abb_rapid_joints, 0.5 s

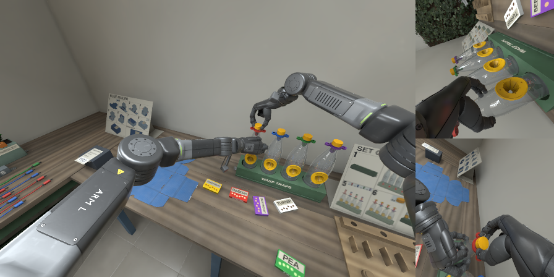R joints 101 37 -94 61 104 -61 -14, 639 -225 312, -1 0 -100, 80 59 -1, 25, tips 16 26 125, 24 66 126, 7 67 126, -10 40 66, -21 39 59. L joints 88 -7 -116 50 45 8 -18, 634 -224 205, 85 -37 -37, 39 92 0, 52, tips 15 -13 125, 23 -81 125, 6 -80 125, -10 -43 56, -22 -41 51. Torso joints 359. Base. Head 0 36. Camera 84 -3 647, 80 0 -59, 0 -100 0
T_ROB_R: MoveAbsJ [101.3,36.7,-93.6,61.2,104.2,-61.1,-13.5], vmax, fine, tool0;
T_ROB_R: g_MoveTo 25.2;
T_ROB_R: Set_thumb [15.5,26.1,124.9];
T_ROB_R: Set_index [24.0,65.7,126.1];
T_ROB_R: Set_middle [6.5,66.7,125.6];
T_ROB_R: Set_ring [-9.8,40.4,66.0];
T_ROB_R: Set_little [-21.4,39.2,59.5];
T_ROB_L: MoveAbsJ [87.9,-7.1,-116.1,50.3,44.6,8.0,-18.0], vmax, fine, tool0;
T_ROB_L: g_MoveTo 52.3;
T_ROB_L: Set_thumb [15.0,-13.1,124.6];
T_ROB_L: Set_index [23.2,-81.3,125.2];
T_ROB_L: Set_middle [6.0,-79.5,125.1];
T_ROB_L: Set_ring [-10.0,-42.8,55.8];
T_ROB_L: Set_little [-21.8,-41.5,51.1];
Set_torso [359.1];
Set_base [0.0,0.0,0.0];
Set_head [0.1,35.9];

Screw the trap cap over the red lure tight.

T_ROB_R: MoveAbsJ [101.0,38.2,-92.2,68.9,88.7,-61.2,12.2], vmax, fine, tool0;
T_ROB_R: g_MoveTo 8.2;
T_ROB_R: Set_thumb [15.9,42.0,120.0];
T_ROB_R: Set_index [23.0,58.3,123.4];
T_ROB_R: Set_middle [6.2,61.2,122.8];
T_ROB_R: Set_ring [-9.7,40.4,61.1];
T_ROB_R: Set_little [-20.9,39.2,56.4];
T_ROB_L: MoveAbsJ [88.1,-7.0,-116.0,50.5,44.6,7.9,-17.9], vmax, fine, tool0;
T_ROB_L: g_MoveTo 37.8;
T_ROB_L: Set_thumb [18.7,-44.3,117.6];
T_ROB_L: Set_index [22.7,-64.6,123.3];
T_ROB_L: Set_middle [6.2,-63.7,121.2];
T_ROB_L: Set_ring [-10.2,-42.6,55.8];
T_ROB_L: Set_little [-21.1,-40.6,51.8];
Set_torso [357.6];
Set_head [0.2,36.0];
